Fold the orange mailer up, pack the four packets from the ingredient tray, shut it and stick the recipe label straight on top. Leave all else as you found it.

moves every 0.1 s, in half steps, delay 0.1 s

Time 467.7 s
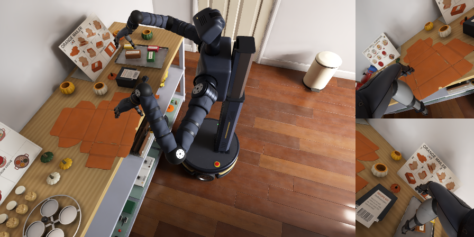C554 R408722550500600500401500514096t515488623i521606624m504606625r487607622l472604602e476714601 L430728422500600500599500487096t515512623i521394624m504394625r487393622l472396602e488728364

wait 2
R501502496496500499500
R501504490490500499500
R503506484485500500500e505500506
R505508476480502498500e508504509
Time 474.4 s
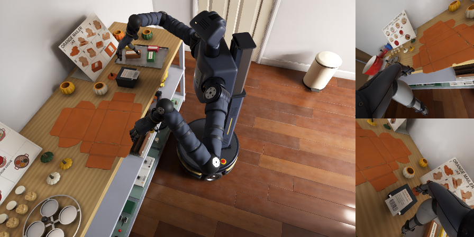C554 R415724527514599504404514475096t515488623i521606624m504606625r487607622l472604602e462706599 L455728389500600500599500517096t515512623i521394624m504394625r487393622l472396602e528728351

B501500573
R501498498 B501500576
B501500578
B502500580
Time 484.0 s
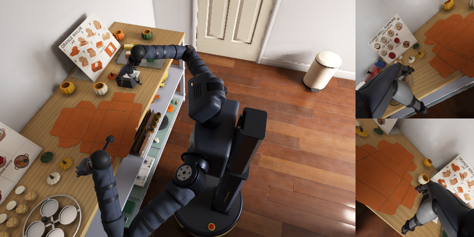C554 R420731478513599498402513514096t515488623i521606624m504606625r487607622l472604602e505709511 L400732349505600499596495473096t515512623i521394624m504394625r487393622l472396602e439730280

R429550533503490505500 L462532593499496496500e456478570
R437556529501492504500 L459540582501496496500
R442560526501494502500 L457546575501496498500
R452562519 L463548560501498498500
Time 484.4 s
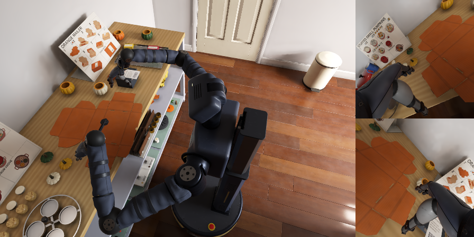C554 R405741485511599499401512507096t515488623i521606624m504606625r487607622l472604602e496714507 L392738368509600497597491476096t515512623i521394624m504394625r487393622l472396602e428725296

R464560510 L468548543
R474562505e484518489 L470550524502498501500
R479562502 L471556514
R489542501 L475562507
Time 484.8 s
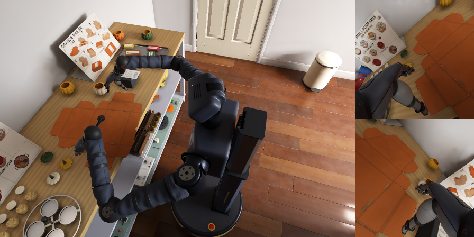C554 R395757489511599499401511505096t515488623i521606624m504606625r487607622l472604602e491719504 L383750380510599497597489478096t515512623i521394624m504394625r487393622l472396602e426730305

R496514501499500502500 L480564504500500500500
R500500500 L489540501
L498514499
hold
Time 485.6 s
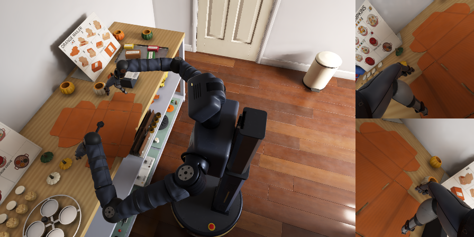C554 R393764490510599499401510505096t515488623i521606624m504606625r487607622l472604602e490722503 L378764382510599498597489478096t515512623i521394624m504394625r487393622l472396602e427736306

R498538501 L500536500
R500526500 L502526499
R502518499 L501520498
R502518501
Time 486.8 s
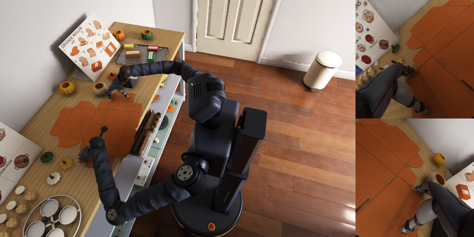C554 R395772489508600500401508505096t515488623i521606624m504611625r487607622l472604602e493726504 L379772382508600498597492478096t515512623i521394624m504388625r487393622l472396602e429740304

R538504478499506496500m500493501 L532504464499512496500m500508501
R547504470499508496500m500494501 L533506453499514496500m500507501
R554504466499508496500 L532506449499516496500m500507501
R557504463499510498500m500495501 L530506455497512495500m499506501
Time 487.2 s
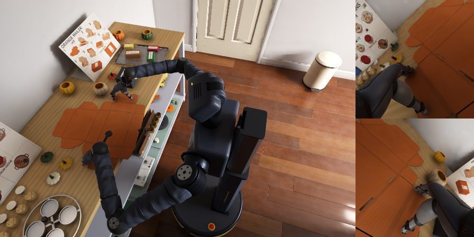C554 R403772485509600499401509510096t515488623i521606624m504607625r487607622l472604602e499726507 L385772375508600498595492470096t515512623i521394624m505392625r487393622l472396602e433739294

R557506463499510498500 L527506466497508495500
R555506464499508496500e526496512 L521506477
R550504465499508496500e522492511 L515506486
R541506468499506496500m501497501 L509506492
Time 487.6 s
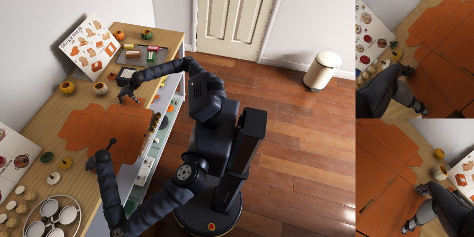C554 R415772477509600498402509516096t515488623i521606624m504606625r487607622l472604602e506726511 L391772367508600496593491463096t515512623i521394624m504394625r487393622l472396602e438738286

R533506474499504496500 L503504497
R525506480 L496500501
R517506486m501497500 L491494503
R509506492 L493494502
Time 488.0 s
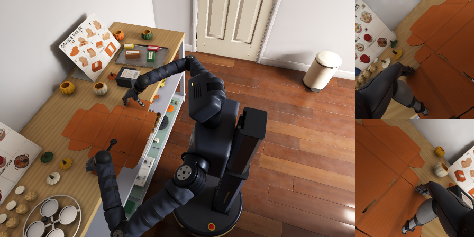C554 R422772472509600498402509520096t515488623i521606624m504606626r487607622l472604602e509725512 L391771367509600496593490463096t515512623i521394624m504396626r487393622l472396602e438738285

R503504497 Lm500498499
R498498499 Lm500496499
R493492502
R493492502m501499501
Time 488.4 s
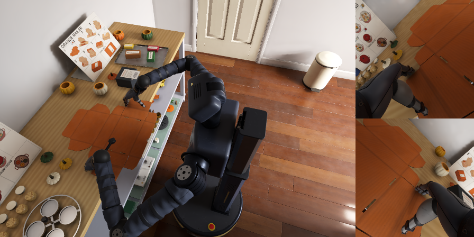C554 R422772471510600498402510520096t515488623i521606624m504605625r487607622l472604602e509725512 L391771367510599496592489463096t515512623i521394624m504396625r487393622l472396602e437738286

Rm500502500
Rm499503500
hold
L500498500
R500494500e500492500 L500492500e501490498
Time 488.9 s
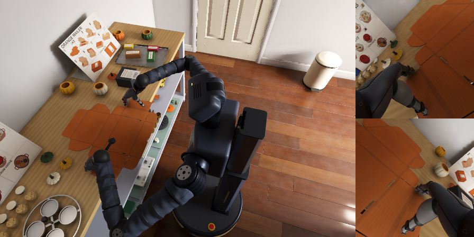C554 R421771471510599498403511520096t515488623i521606624m504606626r487607622l472604602e508725512 L391771367510599496592489463096t515512623i521394624m504394625r487393622l472396602e437738286

R500482500e500480500 L500482500e501478498
R500468500e500468500 L500470500e501466498
R502458501e500460500 L500458500e501458498
R501450498e500454500 L500448500e500454500
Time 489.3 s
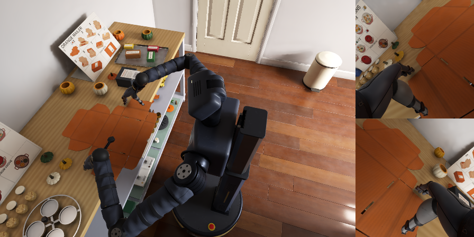C554 R421766471510599498403511520096t515488623i521606624m504606626r487607622l472604602e508721512 L390767367510599496592489463096t515512623i521394624m504394625r487393622l472396602e437733286

R501446498e500452500 L500444500e498452499
R500450500e500454500 L502452501e500456500
R500454500e502456501 L502456501e501458498
R500458500e502458501 L500458500e501458498
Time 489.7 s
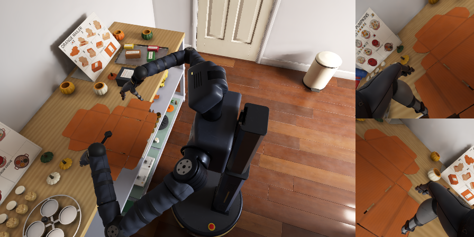C554 R421755471510599498403511520096t515488623i521606624m504606626r487607622l472604602e508710512 L390755367510599496592489463096t515512623i521394624m504394625r487393622l472396602e437723286

R500458500e500458500 L500458500e501456498
R500456500e500456500 L500456500e501456498
R500456500e500456500 L500456500e501458498
R500460500e502458501 L500460500e501460498
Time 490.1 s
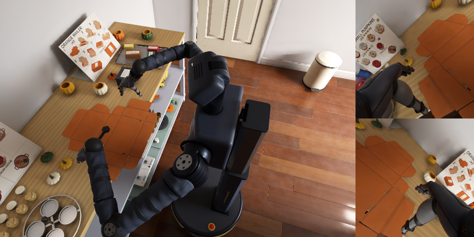C554 R421745471510599498403511520096t515488623i521606624m504606626r487607622l472604602e508701512 L391745367510599496592489463096t515512623i521394624m504394625r487393622l472396602e437713286

R500462500e502460501 L500462500e501460498
R500460500e502460501 L500462500e501460498
R500464500e502462501 L500466500e502462499
R500476500e502468501 L500476500e503470497
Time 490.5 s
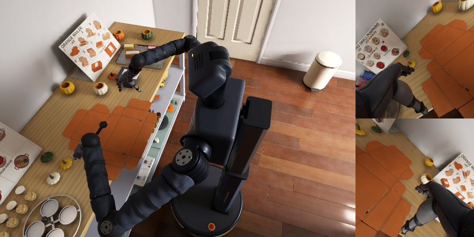C554 R421736471510599498403511520096t515488623i521606624m504606626r487607622l472604602e508691512 L390736367510599496592489463096t515512623i521394624m504394625r487393622l472396602e437704286

hold
L501498498
R500500500
hold
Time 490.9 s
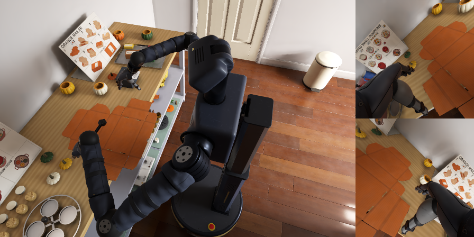C554 R421733471510599498403511520096t515488623i521606624m504606626r487607622l472604602e508687512 L391733367510599496592489463096t515512623i521394624m504394625r487393622l472396602e437700286

hold
R480524523494470507500t500503501i500497501m500497499r500497500l500498501 L540518554501502502500t500497501i500503501m500503500r500503500l500502501
R458550548488442511500t500511501i500489501m500488499r500488500l500491504 L577536605503504505500t500489501i500511501m500511500r500512500l500509504
R451560560486440512500t500511501i500489501r500488500 L584542617502506507500t500495502i500503501m500501501r500506500l500504502
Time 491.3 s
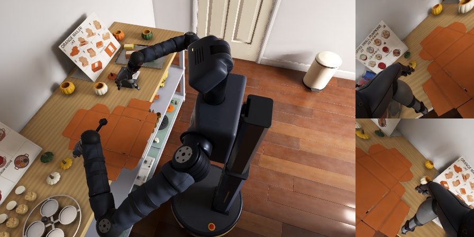C554 R419735472509600497401509510096t515488623i521605624m504605626r487606622l472604603e509688512 L394735371509600497592490463096t515512623i521395624m504395625r487394622l472396603e436702288

R452556556486446512500t500512500i500488500m500487500r500488500 L577540607504506507500i500501500m500501500r500501500l500498499
R453550546486452512500t500511500i500489500m500487501r500488500l501492503 L573540591505504510500t500497501i500502500m500501500r500503500l500501501e495538574
R453542538486460512500t500512500i500489500m500489500r500489500l501489503 L568540581505504510500t500478502i500512502m500508500l500504502
R460536528488470511500t500510500i500496500m500498500r500494500l500492502 L562540573505504510500t501461499i499519502m501512500
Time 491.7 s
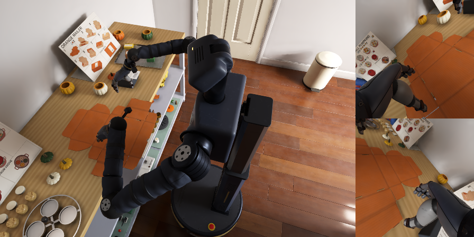C554 R408748484504599489405500468070t515504624i521589626m504588625r488589622l472594607e507695510 L411744395503600499591497459090t515505625i521402626m504400626r487401622l472399604e433712306

R468530522489478507500t500501500i500499500m500498500r500499500l500496501 L557542567507504512500t500503498i500501499m500503499l500501501
R478522516488490505500t500506500i500496500m500497500r500499500l500498500 L548542556506504514500t500508499i500497499m500501500l500501500
R483514507489498503500t501520497i500488499m500492499 L539542543506502514500t500513499i501498498m500504500r500508500l501507503
R487510500486502498500t500503500i500499500m500499500 L533542529509502513500t500509499i500496499m500498500r500501500l501500500e518528518
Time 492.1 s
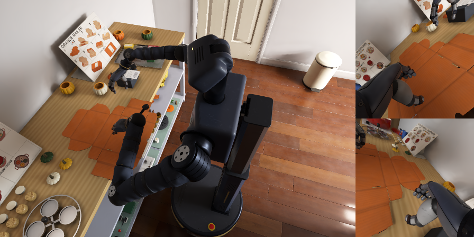C554 R401754489501598479412491453056t515512624i521583626m504583625r488583622l472585609e498701503 L423753410493600503590507457068t515492626i521410626m504407625r488405622l472404607e436721319

R487508500485504493500t500493500 L525542516508502515500r500498500l500496499e516524503
R487508502483508488500 L517544505509502517500e519524493
R487506502479510485500 L513544500511500518500m500499500
R489506501476514482500 L509538497511500518500
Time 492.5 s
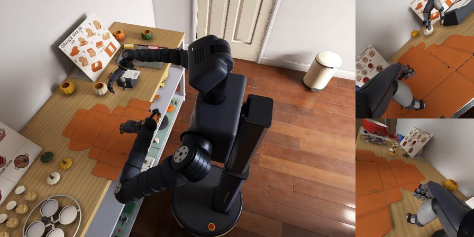C554 R398756489505594467410489457053t515514624i521581626m504581625r488583622l473584609e491703498 L428763415481598509588521456079t515500625i521406625m504406625r488405622l473406607e440727321

R492504498475516480500 L508530494509500519500
R497502495474522475500 L507524496509500519500
R501500490471526470500 L505518497509500517500
R503498490469532466500 L503516497509500517500
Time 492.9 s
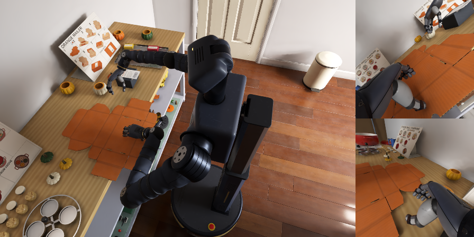C554 R397757488513584448404497471055t515512624i521582626m504581625r488583622l473584609e483702491 L429770415467593516583537459080t515501625i521406625m504406625r488405622l473406607e445732318

R502496488468538461500 L501516498509500517500
R498498491467544457500 L499516498509500519500
R492498493466550454500 L498514499509500519500e509506498
R488496492467554450500 L498510499507500512500
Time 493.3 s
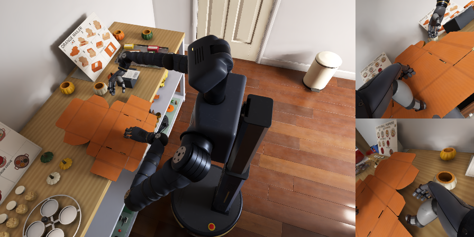C554 R397756484517564425403522497055t515512624i521582626m504581625r488583622l473584609e482703490 L429773414455586523577550462080t515501624i521406625m504406625r488405622l473406607e448735316

R488494490468556447500e525500522
R494496492478540462500e521498521
R499498498492516485500
hold
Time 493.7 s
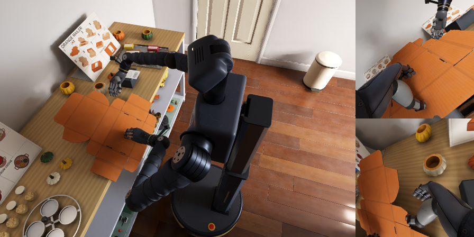C554 R394754482504541409420556522055t515512624i521582626m504582625r488583622l473584609e485703493 L429774414450583525575556463080t515501624i521406625m504406625r488405622l473406607e449735316

hold
R496514480
R491524462 Lt499499500
R489518453
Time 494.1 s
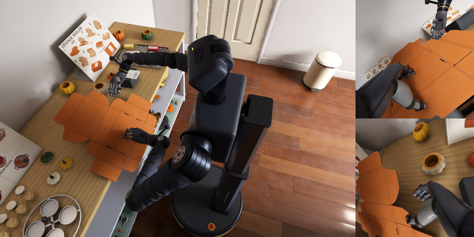C554 R394755480503541409421557523055t515512624i521582626m504582625r488583622l473584609e486704493 L429774414450583525575556463080t515501624i521406625m504406625r488405622l473406607e449735316

R487506452500502500500
R488504450 Lt499498500
R486502450 L499500502499500498500
R482500449 L497496503493500488500
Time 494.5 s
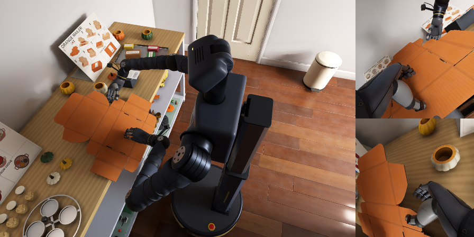C554 R392758471503541409422557523055t515512624i521582626m504582625r488583622l473584609e486707492 L429774414450583525575555463080t515501624i521406625m504406625r488405622l473406607e449735316

R481500451 L497492503489500476500
R488500469 L494490505486500471500
L494488505484502470500
R500500500 L494484507484502470500t501501500e472476517
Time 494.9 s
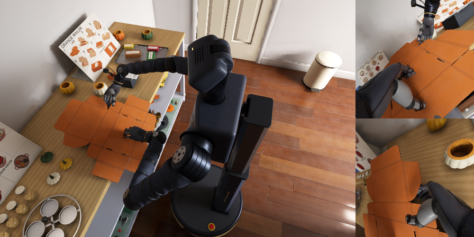C554 R388758460502541409422557524055t515512624i521582626m504582625r488583622l473584609e485708490 L429773415464592518582540460079t514500624i521406625m504406625r488405622l473406607e446733317

Re499494504 L492484506484500470500e473474521
L486490506484500470500e477476520
L479498506485500468500
L474506509484500470500
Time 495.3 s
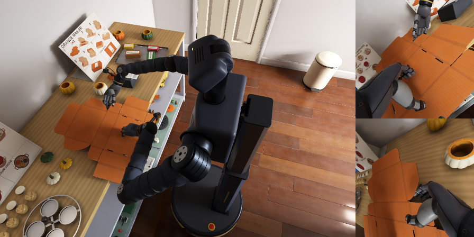C554 R388758460502541409422557524055t515512624i521582626m504582625r488583622l473584609e485707490 L427770416487599507588515456080t515500624i521406625m504406625r488405622l473406607e441728321

L474512509485500473500
L482522505491500481500
Ri501497499 L490530499495500488500m500495501
Ri501495499 L495530496i501494500m500493501
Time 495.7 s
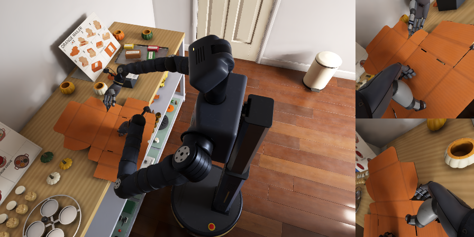C554 R389758460502541409422557524056t515512624i520585626m504582625r488583622l473584609e484707490 L424770417505600498589495455075t515500624i520411626m504410625r488405622l473406607e438724326

Li502493500m500492501
R495498503i502494500 Li502492499m500491501
Ri502494500 L499524498493498494500i502491499m500491501
Ri502493500 L499524498i502491499m500490501
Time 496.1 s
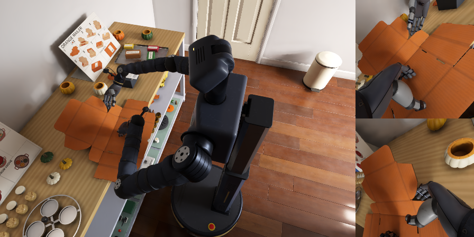C554 R389758460502541409422558524057t515512624i520585625m504582625r488583622l473584609e484707490 L423771417506600499589494455076t515501624i520410626m504410625r488405622l473406607e438725326

Ri501493500 L499524498495500494500i501492499m500490501
Li501493499m501489501
L499522496
R492504500501492504500i500494500 Li499503500m501487501
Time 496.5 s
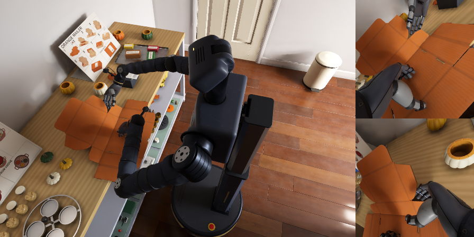C554 R388758460502541409422557524055t515512624i521582625m504582625r488583622l473584609e484707490 L423772418506600498589494455080t515501624i522401625m504410624r488405622l473406607e438725326

R482508497502484509500 Li499505501m500486501
R479510485502486507500 Li499505501
R485508475501492502500 Lm501487502
R494502473i501496500 Li500505500m501487501
